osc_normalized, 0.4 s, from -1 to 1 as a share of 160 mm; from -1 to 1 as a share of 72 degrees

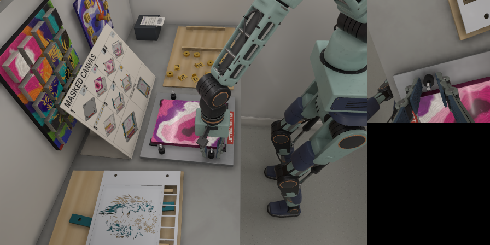R 452 289 47, 0 0 -100, 100 -2 0, 32. Base. Camera 446 759 799, 11 -61 -78, -99 -11 -6

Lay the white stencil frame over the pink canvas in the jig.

[0.001, 0.000, 0.173, 0.000, 0.000, 0.000, 0.53, 0.000, 0.000, 0.000]
